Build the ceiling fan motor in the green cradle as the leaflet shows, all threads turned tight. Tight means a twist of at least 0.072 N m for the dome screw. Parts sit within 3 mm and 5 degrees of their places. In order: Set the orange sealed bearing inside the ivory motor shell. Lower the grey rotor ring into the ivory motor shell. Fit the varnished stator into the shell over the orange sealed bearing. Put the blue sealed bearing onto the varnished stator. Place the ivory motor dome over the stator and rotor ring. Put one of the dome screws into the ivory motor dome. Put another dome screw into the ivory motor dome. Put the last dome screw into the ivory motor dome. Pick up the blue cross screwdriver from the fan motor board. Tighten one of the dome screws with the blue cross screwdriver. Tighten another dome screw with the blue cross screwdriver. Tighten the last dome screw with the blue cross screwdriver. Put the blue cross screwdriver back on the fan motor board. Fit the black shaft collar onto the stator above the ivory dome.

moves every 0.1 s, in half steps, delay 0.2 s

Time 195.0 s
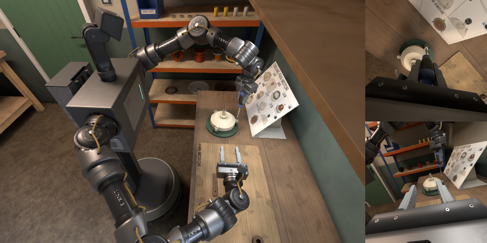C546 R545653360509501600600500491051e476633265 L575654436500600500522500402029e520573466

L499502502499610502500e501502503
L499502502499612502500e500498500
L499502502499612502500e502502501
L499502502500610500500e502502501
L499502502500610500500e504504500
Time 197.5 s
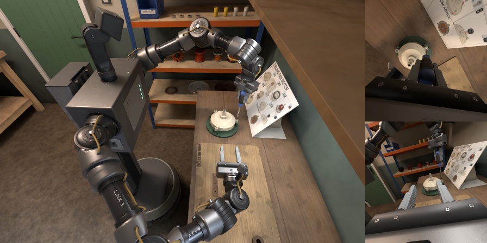C546 R545653360509501600600500491051e476634265 L575653436500600500574500433029e521575466

L502500501500384500500e501502498
L502498501500384500500e501502498
L500500500500384500500e501500498
L500500500500384500500e500500500
L500498500500384500500e500502500
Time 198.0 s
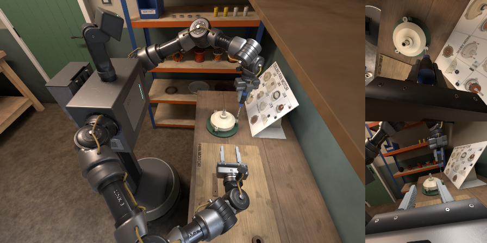C546 R545653360509501600600500491051e476634265 L576653436500600500595500530029e521575466

L502498501500384500500e500502500
L501500503500388500500e499498502
L499506502500416500500
L499510502500450500500
L500508500500478500500
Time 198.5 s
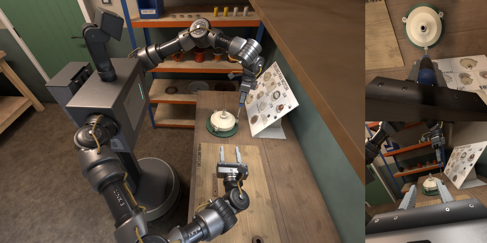C546 R545653360509501600600500491051e476633265 L576653436500600500530500595029e521576466

L500504500500492500500
hold
hold
hold
L500502500500546500500
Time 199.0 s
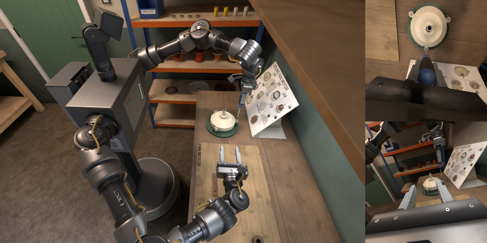C546 R545653360509501600600500491051e476633265 L576654436500600500520500598029e522577467

L500502500500590500500e490478498
L498502499500610500500
L498502499500612500500e493486497
L499502497500612500500e499498497
L500502500500612500500e503504499
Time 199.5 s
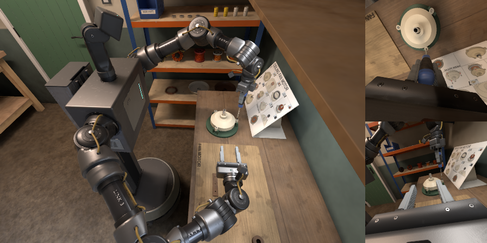C546 R545653360509501600600500491051e476634265 L576654436500600500579500561029e520573466

L498502499500612500500
L498502499500610500500e502502501
L498502499500612500500
L500502500499610502500e502504501
L499502502499612502500e501504503
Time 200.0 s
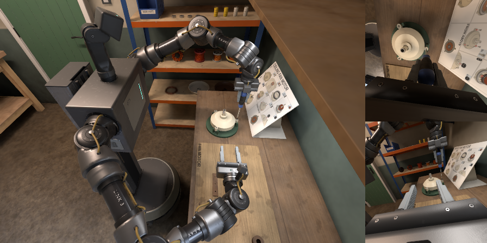C546 R545653360509501600600500491051e476633265 L576654436500600500594500466029e520573466

L497502501499610502500e501502503
L497502501500612500500e500502504
L497502501500612500500
L499502502499612502500e500500500
L499502502499612502500e504504502
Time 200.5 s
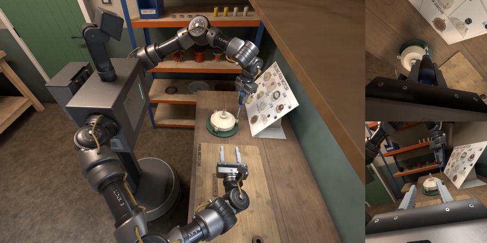C546 R545653360509501600600500491051e476634265 L575654436501600500522500402029e519573466

L499502502499610502500e504506502
L499502502499612502500e502504501
L499502502500610500500e502502501
L499502502500612500500e504504500
L501502503499612502500
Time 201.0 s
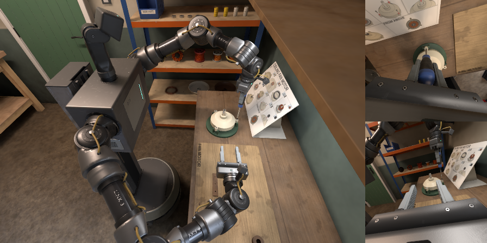C546 R545653360509501600600500491051e476634265 L575654436501600500429501429029e520573467

L502502501499610502500e502504496
L500502500500610500500e503506497
L500502500500602500500
L500496500
L500490500500498500500
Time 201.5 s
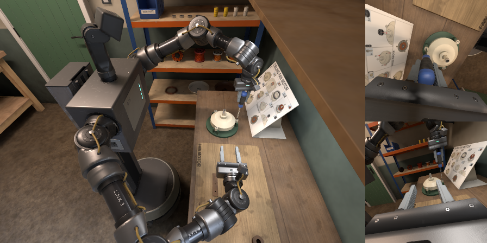C546 R545653360509501600600500491051e476634265 L576654436500600500402500519029e520573467

L498488499500442500500
L498494499500404500500
L497498501502388501500
L499500502502386501500e504512500
L500500500500384500500e502502501
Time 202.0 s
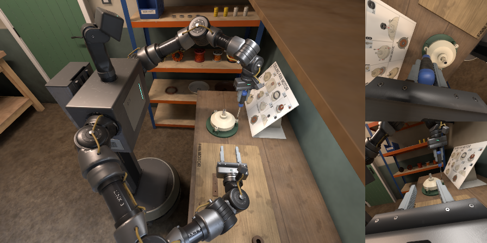C546 R545653360509501600600500491051e476634265 L575653436500600500405500469029e521575467

L498500499500382500500e499500502
L498498499500384500500e500502500
L498498499500384500500e500500500
L499498497500384500500e498498499
L500500500500384500500e498498499
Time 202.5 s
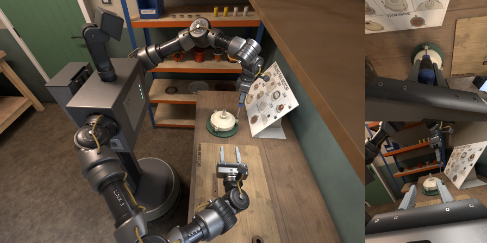C546 R545653360509501600600500491051e476633265 L575653436500600500479500402029e521575467

L500498500500382500500e501500498
L501498498500384500500e499498497
L501500498500382500500e501500498
L500500500500384500500e501502498
L500500500500384500500e501502498
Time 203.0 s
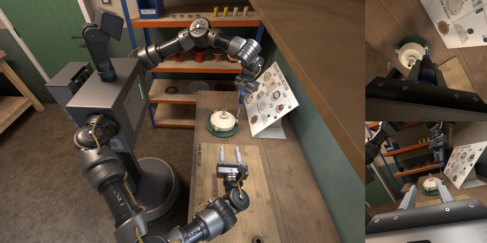C546 R545653360509501600600500491051e476633265 L575653436500600500574500433029e521575466

L500498500500384500500e501502498
L500498500500384500500e501498498
L500500500500382500500e501500498
L500500500500382500500e501502498
L502500501500384500500e501502498
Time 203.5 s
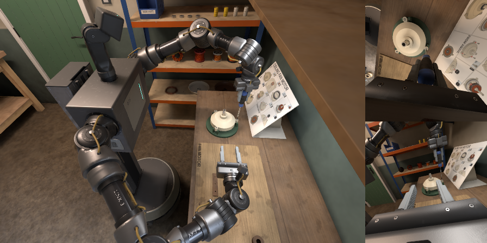C546 R545653360509501600600500491051e476633265 L576653436500600500595500530029e521576466

L501498503500384500500e500498500
L499500502500390500500e499498502
L499506502500418500500
L500510500500450500500e501506503
L500508500500476500500
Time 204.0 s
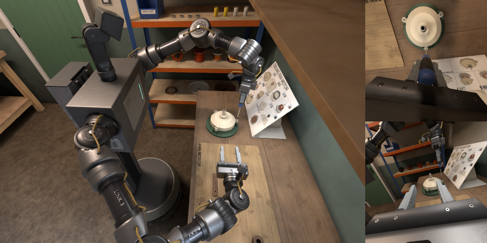C546 R545653360509501600600500491051e476634265 L576653436500600500531500595029e521576466

hold
hold
hold
L500502500500544500500
L500502500500590500500
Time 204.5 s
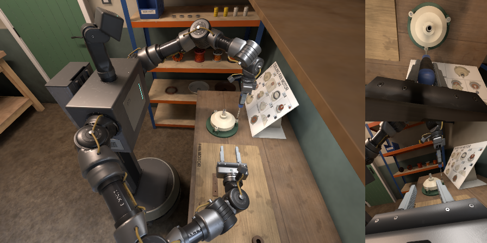C546 R545653360509501600600500491051e476634265 L576654436500600500521500598029e521576466

L498502499500610500500
L498502499500612500500
L498502499500612500500e501498498
L498502499500612500500
L500502500500610500500e503504499
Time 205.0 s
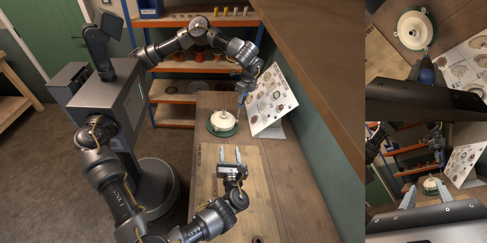C546 R545653360509501600600500491051e476634265 L576654436500600500590500544029e520573466

L498502499499610502500e503506499
L498502499500612500500e504506500
L498502499500612500500
L497502501499612502500e499500502
L499502502499610502500e501504503
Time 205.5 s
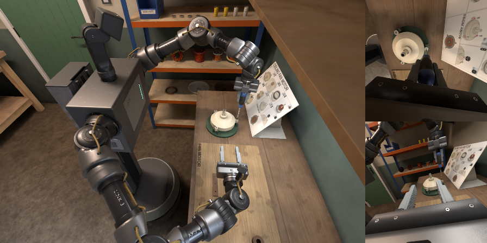C546 R545653360509501600600500491051e476634265 L575654436500600500585500448029e520573466

L499502502499610502500e503504503
L499502502499612502500e501504503
L497502501500612500500e501502503
L499502502500610500500
L499502502499612502500e500500500
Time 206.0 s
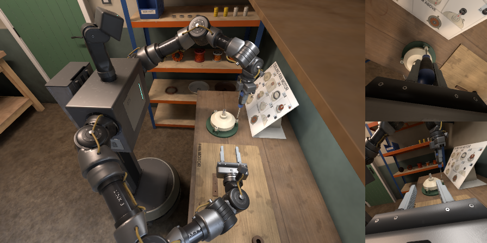C546 R545653360509501600600500491051e476634265 L575654436501600500502500400029e520573467

L499502502499614502500e504506502
L499502502500612500500e506506502
L499502502500610500500
L499502502500610500500e503502499
L502502501502610501500e502506496
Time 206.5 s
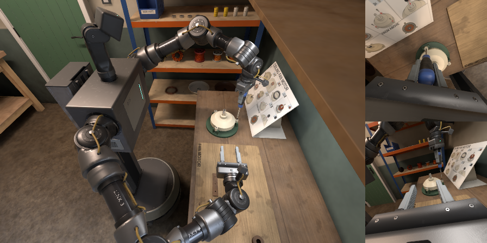C546 R545653360509501600600500491051e476633265 L575654436501600500416501445029e520573467

L502502501501610503500e504510495
L502502501499600502500
L499496502
L499490502500500500500
L500488500500442500500
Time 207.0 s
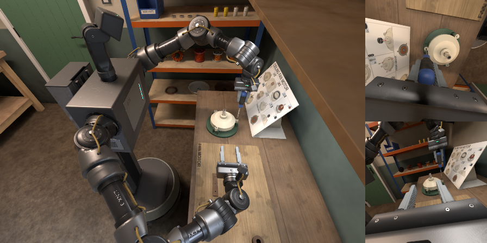C546 R545653360509501600600500491051e476633265 L576654436500600500403500526029e520573467

L498494499500404500500
L497500501500386500500
L499500502500384500500e504508500
L497500501500384500500e502500496
L498496499500384500500e502500496
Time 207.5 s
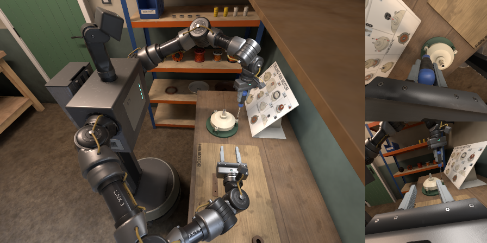C546 R545653360509501600600500491051e476634265 L576653436500600500413500450029e521576468

L497498497500382500500e499498497
L498500499500384500500e500498496
L500500500500386500500e499498497
L501498498500384500500e499500497
L499498497500384500500e499498497
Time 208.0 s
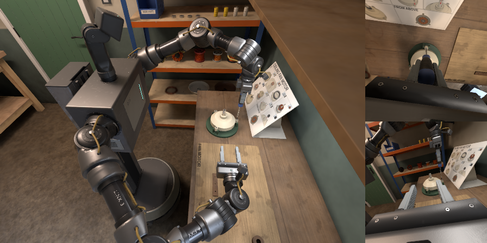C546 R545653360509501600600500491051e476634265 L575653436500600500500500400029e521575467

L499500497500384500500e501502498
L500500500500384500500e501502498
L502500501500384500500e501502498
L502498501500384500500e501500498
L500498500500384500500e499498497
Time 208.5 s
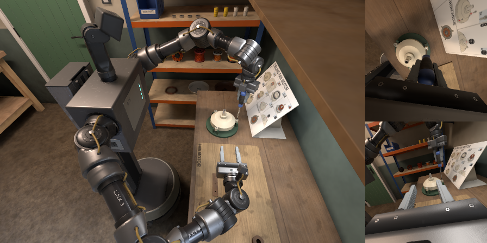C546 R545653360509501600600500491051e476634265 L576653436500600500587500450029e521576466

L500498500500384500500e500502500
L500498500500384500500e500502500
L500500500500384500500e500500500
L500500500500386500500e498498499
L500498500500384500500e500500500
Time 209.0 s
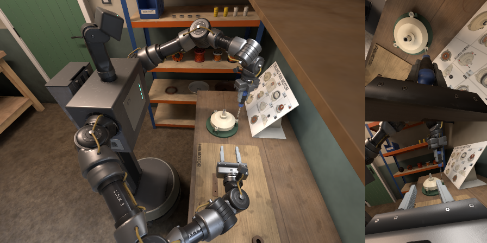C546 R545653360509501600600500491051e476634265 L576653436500600500587500550029e521576466

L501500503500388500500e501504503
L501506503500416500500
L499512502500450500500e500502504
L500508500500478500500
hold
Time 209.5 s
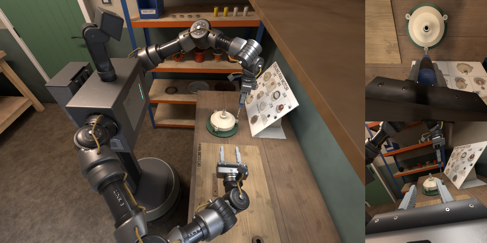C546 R545653360509501600600500491051e476634265 L576654436500600500524500597029e521577466

L500502500
hold
hold
L500502500500544500500
L500504500500588500500
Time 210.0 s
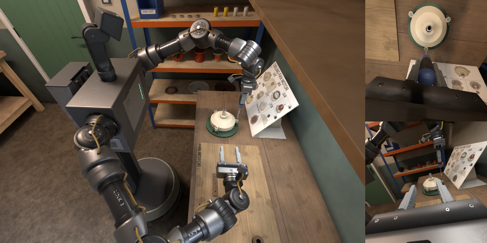C546 R545653360509501600600500491051e476634265 L576654436500600500521500598029e521576466

L498504499500610500500
L498504499500612500500e496492500
L498504499500612500500
L500504500500612500500e502502501
L498504499500612500500e504506500
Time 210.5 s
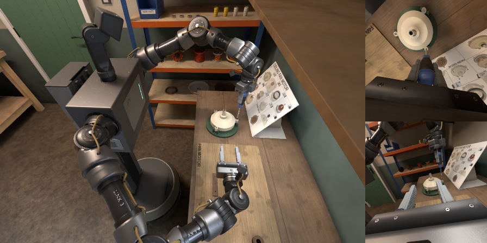C546 R545653360509501600600500491051e476634265 L576654436500600500590500544029e520573466

L498504499500612500500e504506500
L498504499500612500500
L498504499499612502500e502504501
L500504500499612502500
L499504502499612502500e501502503
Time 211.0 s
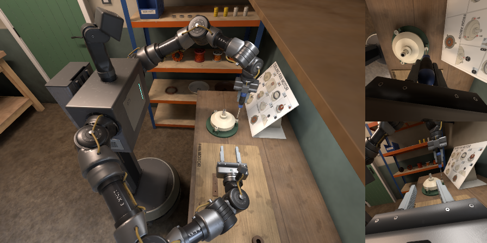C546 R545653360509501600600500491051e476634265 L575654436500600500585500448029e520573466

L497504501500612500500e502504505
L497504501500612500500e502506505
L499504502499610502500e503506503
L499504502499612502500
L499504502500612500500e502500501
